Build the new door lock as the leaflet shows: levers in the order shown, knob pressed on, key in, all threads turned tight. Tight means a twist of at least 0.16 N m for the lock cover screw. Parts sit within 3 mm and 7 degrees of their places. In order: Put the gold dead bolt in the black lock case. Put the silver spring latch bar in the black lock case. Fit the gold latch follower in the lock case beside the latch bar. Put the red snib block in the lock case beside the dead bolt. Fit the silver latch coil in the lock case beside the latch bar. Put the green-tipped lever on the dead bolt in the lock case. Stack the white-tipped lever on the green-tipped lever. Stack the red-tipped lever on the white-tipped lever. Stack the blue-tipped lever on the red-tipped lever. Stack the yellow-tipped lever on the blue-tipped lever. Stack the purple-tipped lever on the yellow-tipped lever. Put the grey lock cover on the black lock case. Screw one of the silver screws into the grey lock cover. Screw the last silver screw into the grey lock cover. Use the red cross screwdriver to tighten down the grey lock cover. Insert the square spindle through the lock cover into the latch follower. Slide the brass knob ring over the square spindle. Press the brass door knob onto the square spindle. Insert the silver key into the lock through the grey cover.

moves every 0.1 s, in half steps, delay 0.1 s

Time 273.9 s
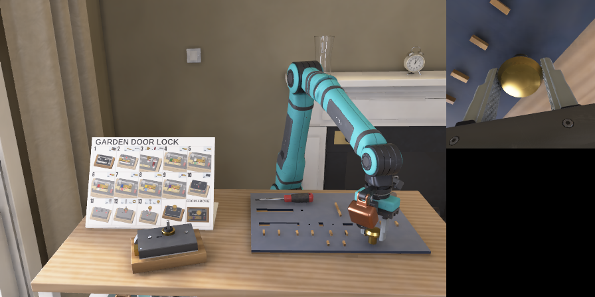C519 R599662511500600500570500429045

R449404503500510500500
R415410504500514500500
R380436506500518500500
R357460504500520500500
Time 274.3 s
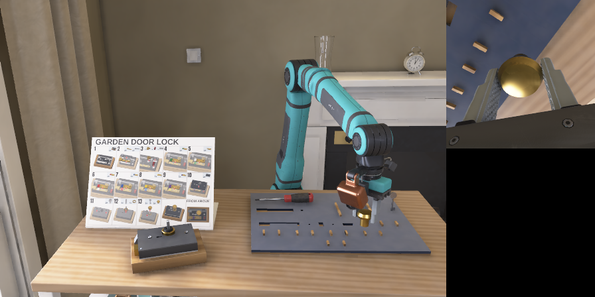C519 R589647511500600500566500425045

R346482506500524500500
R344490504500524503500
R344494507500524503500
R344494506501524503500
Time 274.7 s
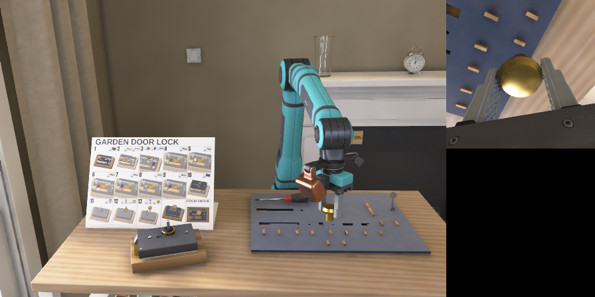C519 R563643512501600500555500416045

R343494505499524502500
R342494506499526502500
R343494505499526502500
R344494507501526503500
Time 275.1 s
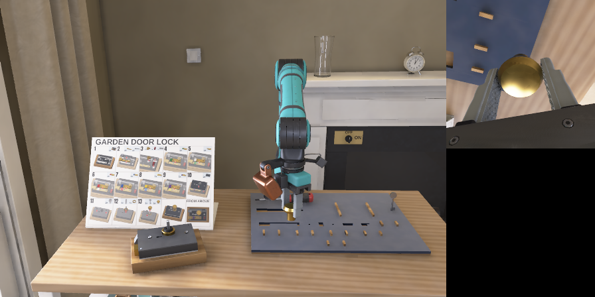C519 R536643513501600500541499409045

R343494504501524503500
R343494506501524503500
R344494505499524502500
R344496505500524500500
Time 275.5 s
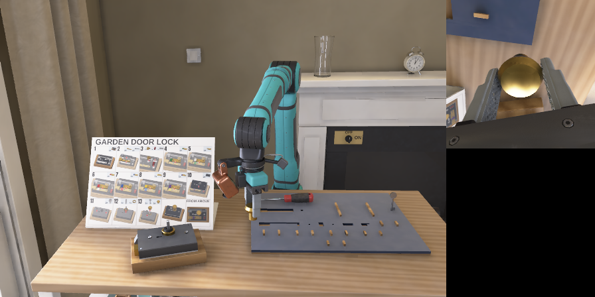C519 R509642514500600500527500404045

R344494504499524502500
R345494504500524502500
R344494505500522502500
R347494505500520502500
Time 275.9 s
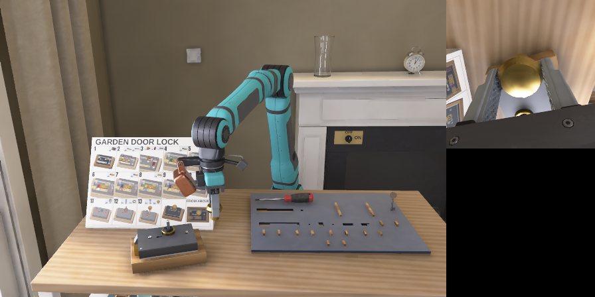C519 R483641514501600500513499401045

R356496505502516502500
R375496503502510502500
R406496504500506502500
R434496503
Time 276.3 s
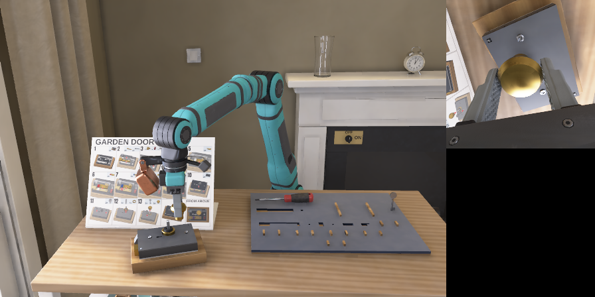C519 R458641515500600500504500400045

R466496503
hold
hold
hold
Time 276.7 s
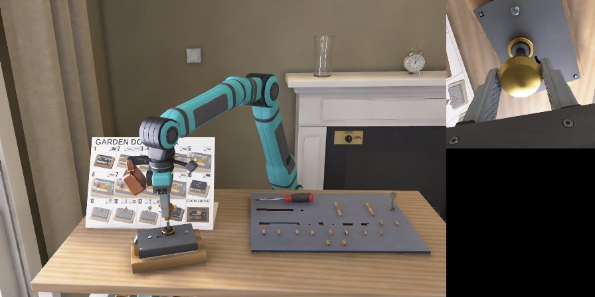C519 R452641515500600500504500400045

hold
hold
R504496500
R506496500
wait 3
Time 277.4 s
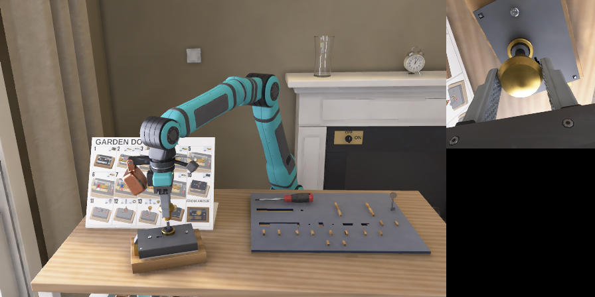C519 R452641515500600500504500400045

hold
R502498502502500498500
R502500502
R502504502
R502508502
R502508502
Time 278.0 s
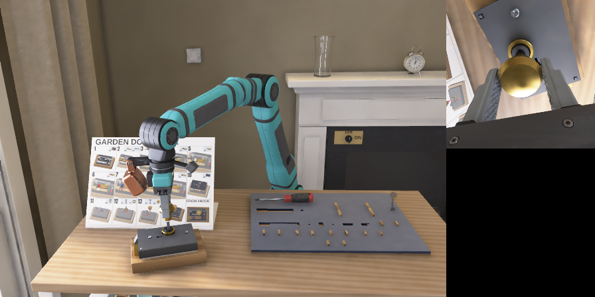C519 R452641515501600501504501400045

R502508502
R502508502
R502510502
R502510502
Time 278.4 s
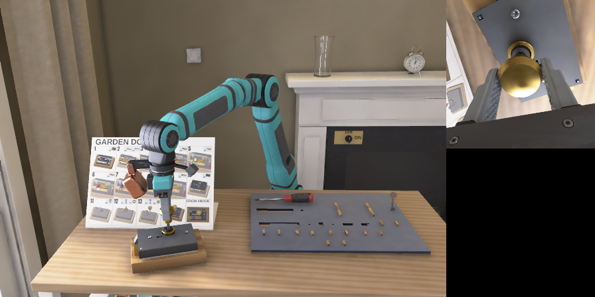C519 R452643515501600501504501400045

R502510502
R502508502
R502508502
R502508502
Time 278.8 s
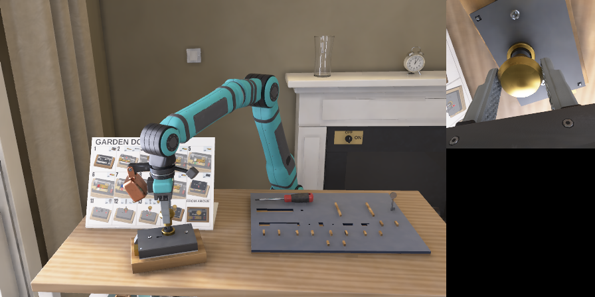C519 R452646515501600501504501400045

R502508502
R502504500
hold
hold
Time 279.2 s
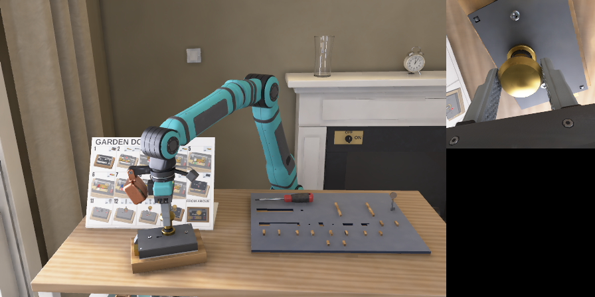C519 R452647515501600501504501400045

hold
R502500502
R502502502
R502504502
R502506502
R502510502
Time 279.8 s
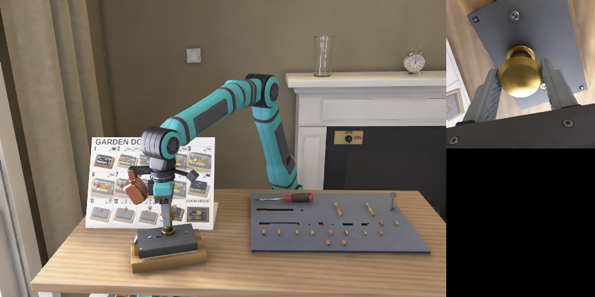C519 R452648515501600500504500400045

hold
R502512502
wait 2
R502502500
R502498500500500500510
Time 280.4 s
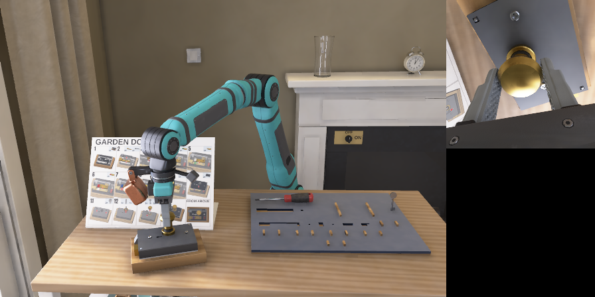C519 R452648515501600500504500400045

R502496500500500500508
hold
hold
R502492504
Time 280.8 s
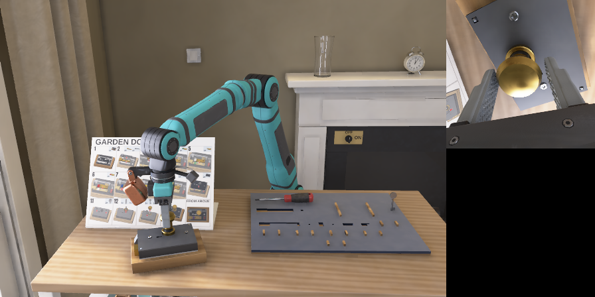C519 R452648515501600501504501400053

R502476502
R504452502
R514426505
R532414511500500500496
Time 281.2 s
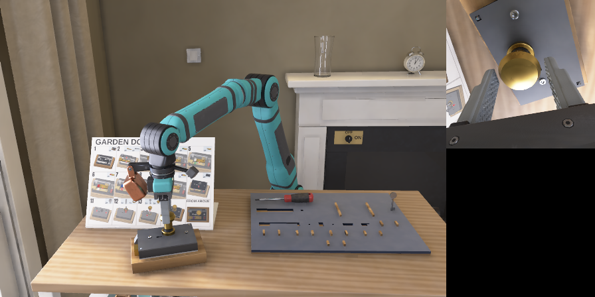C519 R452643515501600500504500400053

R569430520
R607456530500502500491
R637482535
R649492539500502500494
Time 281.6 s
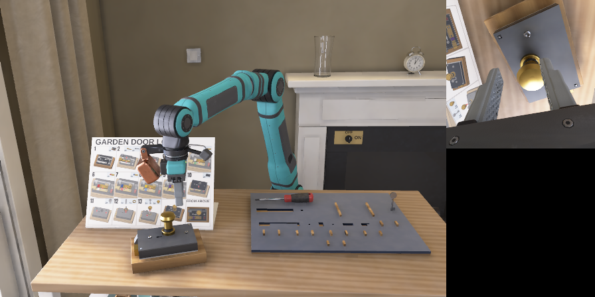C519 R465633518501600500503500400043

R651496540500502500500
R653498542500502500494
R653496540
R653498539500502500494
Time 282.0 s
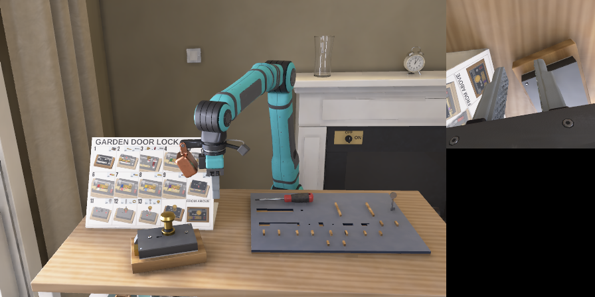C519 R487633524500600501502501400031

R653498541500504498500
R653498540500504498494
R654496541
R654496540500502500496
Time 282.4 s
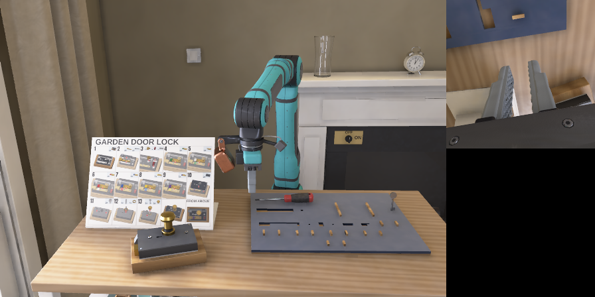C519 R513633531500600500500500400019

R654498540
R654498541500504498500
R652498541
R652496540500504498500
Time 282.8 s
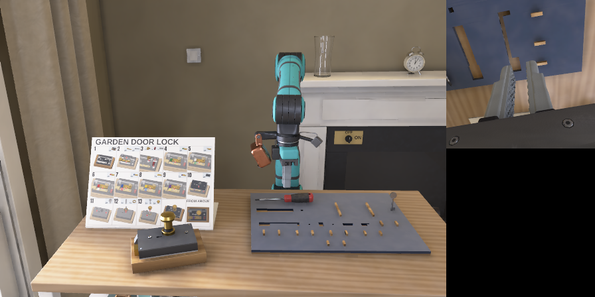C519 R543633538500600500498500400015

R653496539
R653496538500502498500
R653498540500502498500
R653498539500502498500
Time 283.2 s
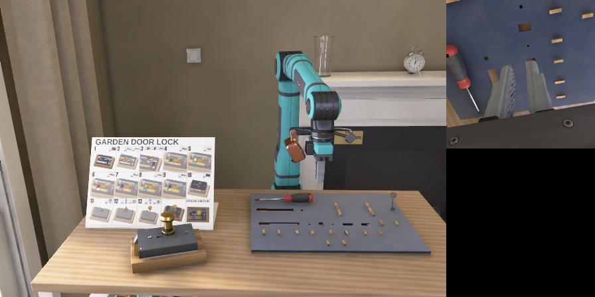C519 R569633545499600500497500400015

R653498541500504498500
R654498540
R652500540
R652504538500502498500
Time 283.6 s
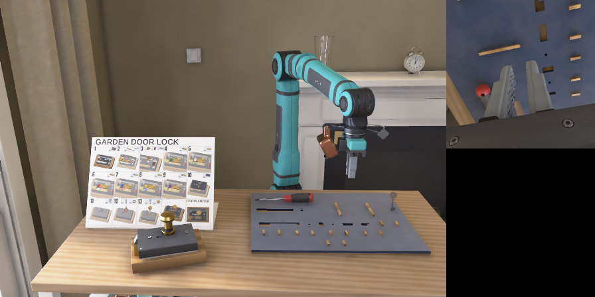C519 R596633552499600500495500400015

R652512538
R648524538500502498500
R626544533
R596560526
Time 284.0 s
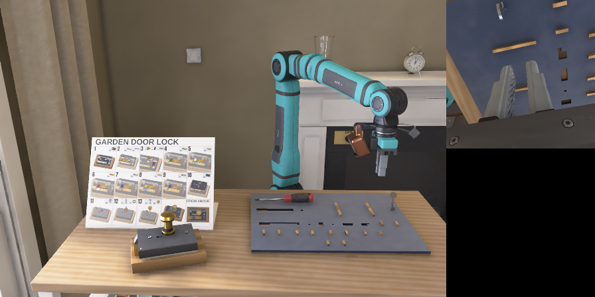C519 R622636558499600500494500400015

R557562514
R526552506
R506530502
hold
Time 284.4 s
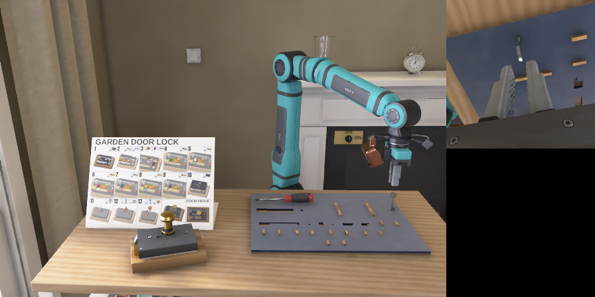C519 R632646561500600500494500400015

R498500502
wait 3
R498498502
R496498502
R494498502
hold
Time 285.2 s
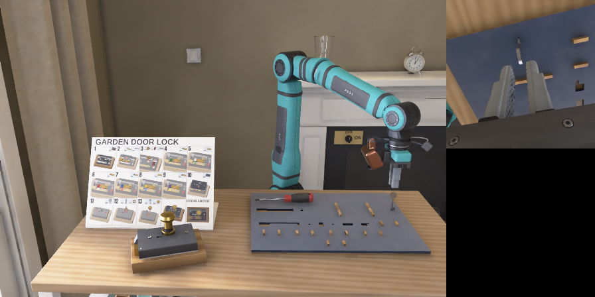C519 R632647561500600500494500400015

hold
hold
R498512502500502500500
R498526502
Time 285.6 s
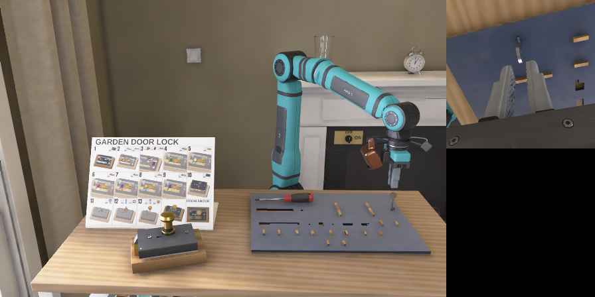C519 R631647561500600500494500400015

R498542502
R500544502500502500500
R498538502
R498526502
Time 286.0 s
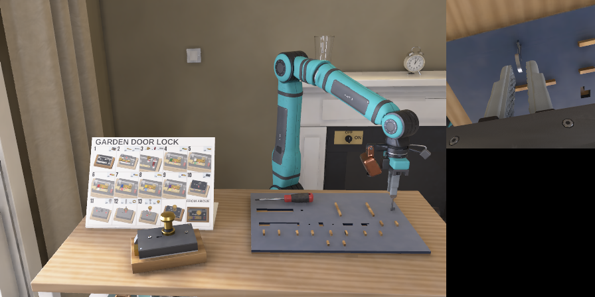C519 R631654561500600500493500400015

R498514502
R498504502498500500485
hold
hold
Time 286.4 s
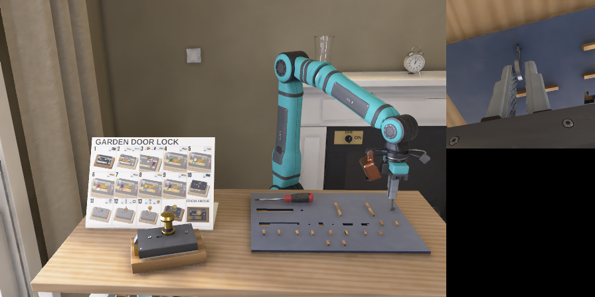C519 R631657561500600500492500400012

R498498502
R498496502
R498488502
R498472502
R494442500
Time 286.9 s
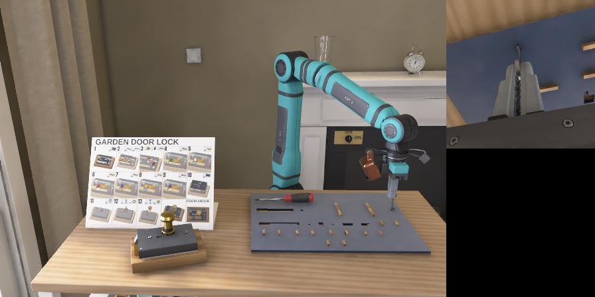C519 R631657561500600500492500400003

R482418499
R449412492500498500500
R413426485
R378448475502496500500
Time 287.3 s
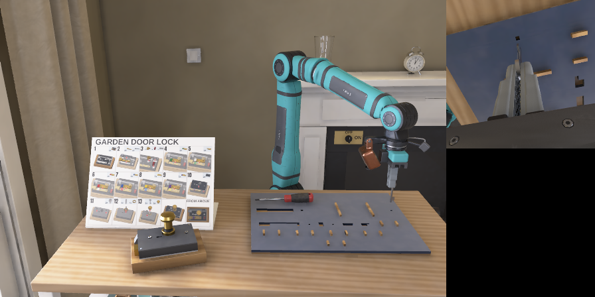C519 R628645560500600499492499400003

R358464472500494500500
R348474470500494500500
R346478471498494502500
R347478471500494502500
